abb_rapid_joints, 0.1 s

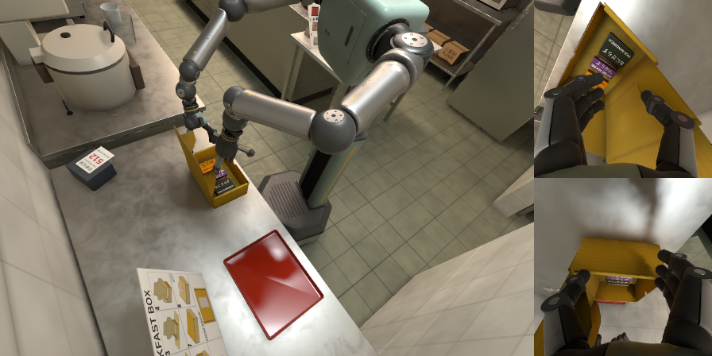R joints 76 15 -120 55 -37 31 -63, 586 -50 887, -12 47 -87, -92 -39 -9, 97, tips 0 -59 145, 23 56 146, 0 56 146, -23 57 146. L joints 82 33 -101 95 -67 -14 19, 556 142 993, 16 -6 -99, 64 77 6, 54, tips 0 36 145, 23 -36 146, 0 -36 147, -23 -36 147. Torso joints 909. Base. Camera 718 723 1780, -31 -49 -81, -93 35 15
T_ROB_R: MoveAbsJ [75.5,15.1,-120.0,55.1,-36.9,30.7,-62.8], vmax, fine, tool0;
T_ROB_R: g_MoveTo 97.3;
T_ROB_R: Set_thumb [0.0,-59.1,144.6];
T_ROB_R: Set_index [23.0,56.4,146.4];
T_ROB_R: Set_middle [0.0,56.0,146.5];
T_ROB_R: Set_ring [-23.0,56.7,146.3];
T_ROB_L: MoveAbsJ [81.6,33.1,-100.7,94.6,-67.5,-14.4,19.4], vmax, fine, tool0;
T_ROB_L: g_MoveTo 54.4;
T_ROB_L: Set_thumb [0.0,36.2,145.3];
T_ROB_L: Set_index [23.0,-35.8,146.5];
T_ROB_L: Set_middle [0.0,-35.9,146.6];
T_ROB_L: Set_ring [-23.0,-36.1,146.5];
Set_torso [909.1];
Set_base [0.0,0.0,0.0];

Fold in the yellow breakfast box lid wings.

T_ROB_R: MoveAbsJ [74.3,13.8,-120.6,53.5,-36.4,29.6,-62.8], vmax, fine, tool0;
T_ROB_R: g_MoveTo 98.0;
T_ROB_R: Set_thumb [0.0,-59.1,145.7];
T_ROB_R: Set_index [23.0,56.0,145.7];
T_ROB_R: Set_middle [0.0,56.3,146.4];
T_ROB_R: Set_ring [-23.0,47.4,148.5];
T_ROB_L: MoveAbsJ [85.9,36.2,-99.6,94.5,-71.8,-5.6,8.5], vmax, fine, tool0;
T_ROB_L: g_MoveTo 55.6;
T_ROB_L: Set_thumb [0.0,37.5,145.1];
T_ROB_L: Set_index [23.0,-36.1,146.5];
T_ROB_L: Set_middle [0.0,-36.2,146.6];
T_ROB_L: Set_ring [-23.0,-35.9,145.8];
Set_torso [907.9];
Set_base [0.1,0.1,0.0];
